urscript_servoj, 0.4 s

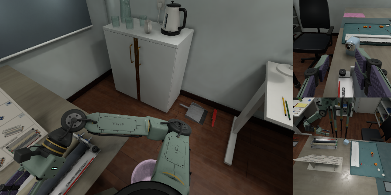R joints 25 61 -85 133 -52 63 -53, 275 336 919, -86 42 -28, 44 90 0, 46. Torso joints 611. Base. Head 2 45. Camera 238 3 1344, 71 2 -70, 3 -100 0
servoj([0.4384, 1.0685, -1.4780, 2.3226, -0.9115, 1.1072, -0.9255])
rq_move(158)
set_torso([0.611])
set_base([0.000, 0.000, 0.0000])
set_head([0.0313, 0.7801])

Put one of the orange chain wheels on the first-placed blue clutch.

servoj([0.4100, 1.0723, -1.5167, 2.3819, -0.9697, 1.0207, -0.8753])
set_base([0.000, 0.000, 0.0004])
set_head([0.0335, 0.7812])
